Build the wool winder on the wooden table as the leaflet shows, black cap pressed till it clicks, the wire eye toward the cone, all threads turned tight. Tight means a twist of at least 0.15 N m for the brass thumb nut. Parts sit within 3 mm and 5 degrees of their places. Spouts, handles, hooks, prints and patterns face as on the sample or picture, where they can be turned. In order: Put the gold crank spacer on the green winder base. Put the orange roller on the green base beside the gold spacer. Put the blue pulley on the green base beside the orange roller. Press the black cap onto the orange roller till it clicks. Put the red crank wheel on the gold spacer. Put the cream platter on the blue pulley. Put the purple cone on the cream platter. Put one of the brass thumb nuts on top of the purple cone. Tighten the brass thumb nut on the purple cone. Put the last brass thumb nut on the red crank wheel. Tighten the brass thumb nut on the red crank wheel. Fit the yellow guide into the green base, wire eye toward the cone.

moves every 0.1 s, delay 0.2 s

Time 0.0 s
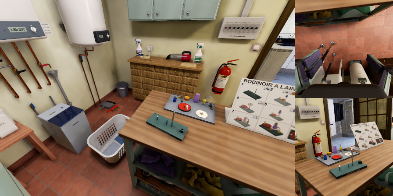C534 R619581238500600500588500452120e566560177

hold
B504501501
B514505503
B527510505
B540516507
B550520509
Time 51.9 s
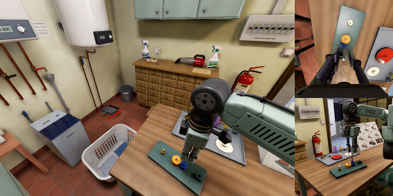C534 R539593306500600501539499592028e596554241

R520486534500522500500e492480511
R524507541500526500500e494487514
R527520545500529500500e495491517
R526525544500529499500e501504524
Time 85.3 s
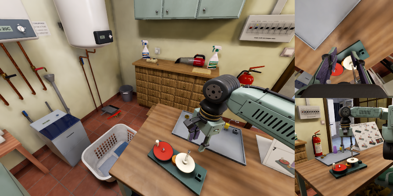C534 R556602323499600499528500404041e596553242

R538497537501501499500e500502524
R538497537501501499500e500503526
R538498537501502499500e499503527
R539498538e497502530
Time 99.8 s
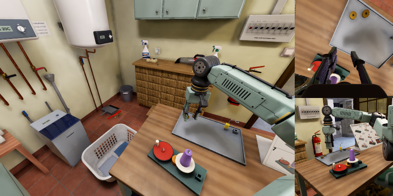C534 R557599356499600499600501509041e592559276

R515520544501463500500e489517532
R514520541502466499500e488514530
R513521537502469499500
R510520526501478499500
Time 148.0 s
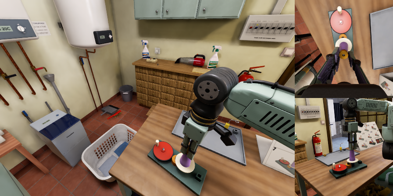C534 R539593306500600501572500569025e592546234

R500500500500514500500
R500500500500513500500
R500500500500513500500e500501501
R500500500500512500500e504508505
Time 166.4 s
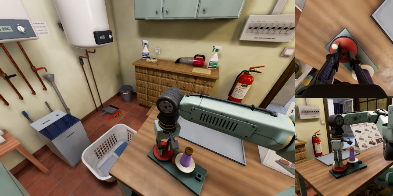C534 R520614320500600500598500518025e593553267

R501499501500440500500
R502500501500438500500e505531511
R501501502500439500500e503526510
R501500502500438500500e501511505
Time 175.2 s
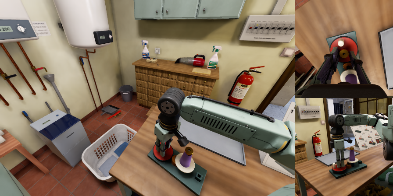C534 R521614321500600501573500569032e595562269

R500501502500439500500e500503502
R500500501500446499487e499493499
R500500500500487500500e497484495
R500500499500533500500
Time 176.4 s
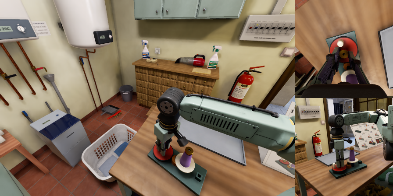C534 R520614321500600501587499549025e593553266

R500500499500502500500
hold
hold
hold
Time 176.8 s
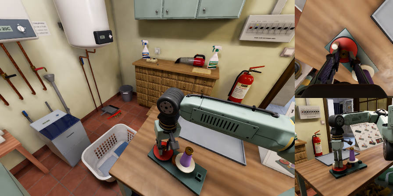C534 R520614320500600501598500518025e593553266

R500500500499475500510
R501500500499450500508
R501500501500438500500e507533513
R502500502500438500500
R501500502500437499500e502524512
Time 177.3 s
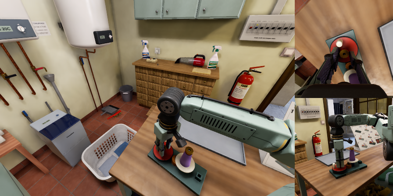C534 R520614320500600500581500559033e594559269

R501500502500439500500e500509505
R500500502500440500500e499499501
R500500501500448500486e499495499
R500500500500489500500
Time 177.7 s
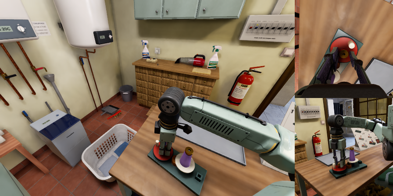C534 R521614321500600500503500600033e596569273

R500500499500532500500e498478490
R500500498500556500500
R499500498500561500500e495469486
R499500498500563500500
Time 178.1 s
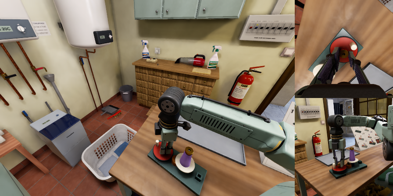C534 R521614321500600500504500600025e595564271

R499500498500562500493e496484494
R498500498500561500504e500501501
R498500499500553500510e500502502
R499500499500512500508
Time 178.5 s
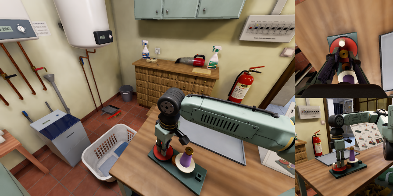C534 R521614321500600500581500558025e593554266

R501499500500467500500
R502500501500443500500e507531511
R502501502500439500500
R501500502500439500500e502528513
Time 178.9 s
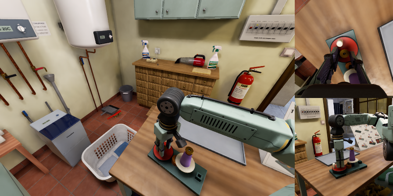C534 R521614320500600501573500569033e595562269

R501500502500439499500e500509506
R500500502500438499500e499501504
R500500502500446499486e499494500
R500500501500488500500e498484494
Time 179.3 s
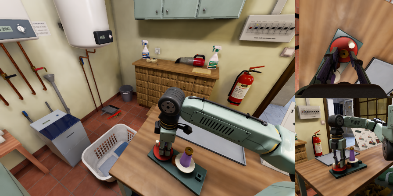C534 R521614321500600500503500600033e596569272

R500500499500534500500e497474489
R500500498500557500500e496470486
R500500498500562501500
R499500498500562501500e497483491
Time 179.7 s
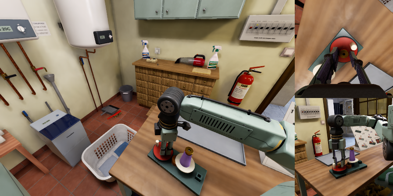C534 R521614321500600500505500600033e595562271

R499500498500562500500e497487495
R498500498500562500500e499497500
R498500499500554500506
R499500499500513500500
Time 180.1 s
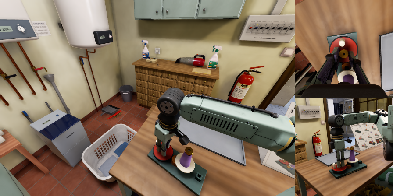C534 R521614321500600500581500559027e593554267

R501500500500467500500
R502500501500442500500e508533511
R502500502500438500500
R500500502500438500500e503528513
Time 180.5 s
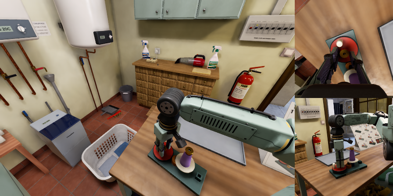C534 R520614320500600500580500559033e594557268

R500501502500438500500e500514508
R501501502500437499500e500507505
R500500502500447499486e500502503
R499500501500489500500e499490497
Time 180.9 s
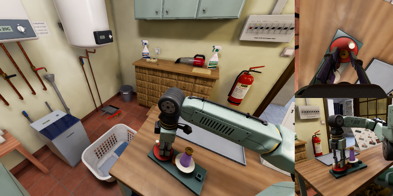C534 R521614321500600500503500600033e596568272

R500500499500534500500
R500499497500558500500e497471486
R500499498500561500500
R500499497500562500500
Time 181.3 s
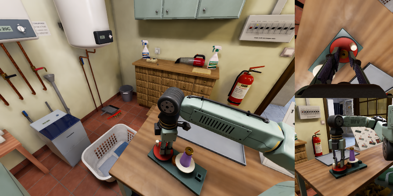C534 R521614321500600500505500600026e595564271

R500499497500562500493e497484492
R499499497500563500504e498492497
R499499497499559500500e499496499
R499499497499537501500
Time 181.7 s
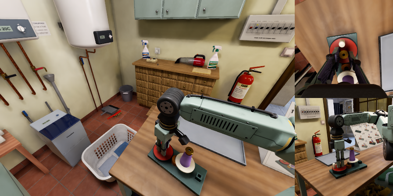C534 R520614321500600501587499549025e593554267

hold
hold
hold
hold
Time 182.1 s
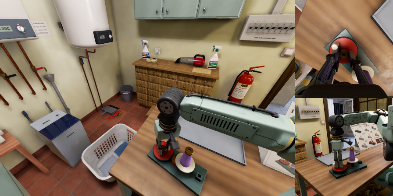C534 R520614321500600501598500519025e593553266

hold
R500499499499476500510
R501499499499451499508e506525512
R501499500500439500500
R501500501500437500500e505531512
R501501501500438500500
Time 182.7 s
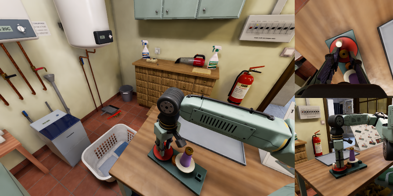C534 R521614321500600500581500559032e594558269

R501500502500439500500e500511506
R500500502500438500500e499502503
R500500502500448499486e499491499
R500501500500488500500e498484494
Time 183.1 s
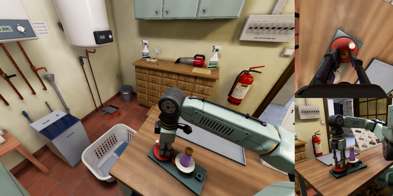C534 R521614321500600500503500600033e596569273

R500500499500533500500
R500499498500556500500e496471487
R499499498500562500500
R499499498500561500500e495477490
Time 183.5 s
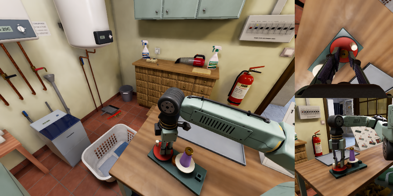C534 R521615321500600500505500600025e595564271

R499499498500562500493e496486494
R498499498500562500504e499496499
R498499499500554500510e499497500
R499499500500512500508
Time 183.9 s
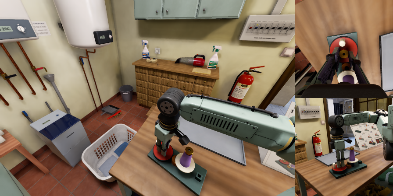C534 R521614320500600500581500559025e593554266

R501500500500467500500
R502501501500443500500e507531511
R502501502500439500500
R501500502500437500500e503530513
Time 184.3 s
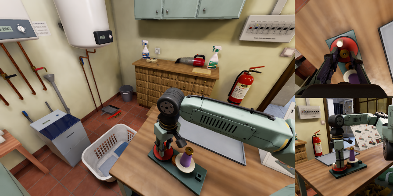C534 R520614320500600500580500560033e594558268

R500500502500438500500e501514507
R500500502500439499500e501506504
R500500502500447499486e499493500
R500500501500487500500e498480492
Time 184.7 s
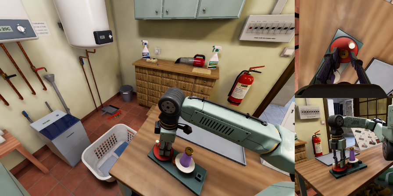C534 R521614321500600500504500600033e596568272

R500500499500534500500
R500500498501557500500e495470486
R499500498500561500500
R500499498500563500500e496480491
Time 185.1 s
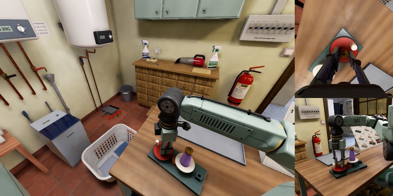C534 R521614321500600500504500600026e595562270

R499499498500563500500e499491495
R499499498500562500494e499497499
R499499498500554500510e500500500
R500499499500513500508
